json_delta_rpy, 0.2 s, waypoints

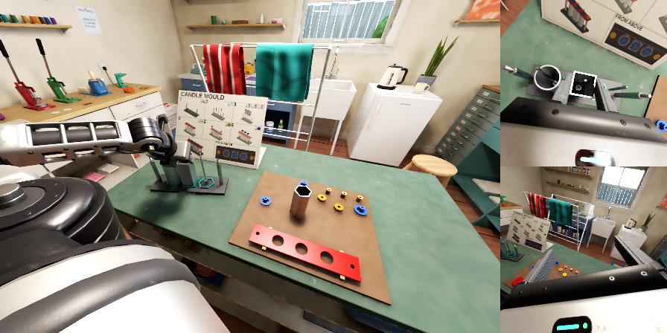R 394 -161 457, 74 66 -7, 63 -66 40, 110. L 314 541 124, 50 38 -78, 60 -80 -1, 41. Base. Head 41 38. Camera 105 57 462, 60 52 -61, 66 -75 0

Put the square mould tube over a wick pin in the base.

{"right": {"position": {"x": -0.1, "y": -0.2, "z": 0.1}}, "left": {"position": {"x": 0.0, "y": 0.0, "z": -6.0}, "rotation": {"roll": 0.0, "pitch": 0.1, "yaw": 0.0}, "grip": 0.01}, "head": {"pan": -0.1, "tilt": 0.0}}
